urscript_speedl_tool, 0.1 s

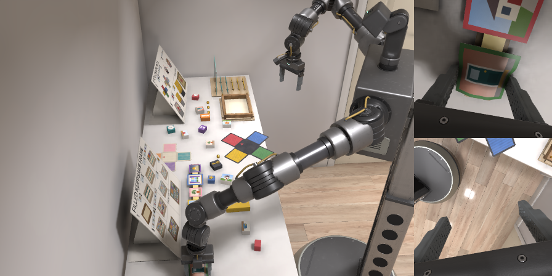R 361 1009 1743, 0 100 0, -61 0 79, 95. L -61 1304 939, 0 100 0, 100 0 4, 67. Base. Camera 1321, -1 60 80, 100 2 0

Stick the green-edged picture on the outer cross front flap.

speedl(in_tool([0.000, 0.000, 0.000, 0.00, 0.00, 0.00]), a=5) # right
rq_move(34) # right
speedl(in_tool([0.000, 0.000, 0.000, 0.00, 0.00, 0.00]), a=5) # left
rq_move(115) # left
set_base([0.000, 0.000, 0.00])
